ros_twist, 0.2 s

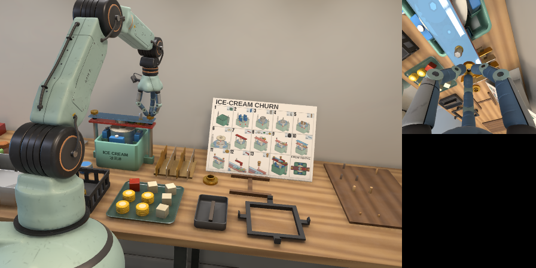R 534 -176 223, 0 0 -100, 35 -94 0, 11, tips 0 -14 147, 12 6 146, -12 5 146. Base. Camera -745 -293 679, 92 -6 -39, -4 -100 5

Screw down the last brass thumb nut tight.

twist: {linear: {x: 0.002, y: 0.000, z: 0.004}, angular: {x: 0.04, y: 0.00, z: -2.24}}
gripper: {position: 0.019}
thumb: {thumb_x: 0.000, thumb_y: 0.000, thumb_z: 0.000}
index: {index_x: 0.003, index_y: 0.006, index_z: 0.000}
middle: {middle_x: -0.002, middle_y: 0.003, middle_z: 0.005}
cmd_vel: {linear: {x: 0.000, y: 0.000}, angular: {z: 0.00}}
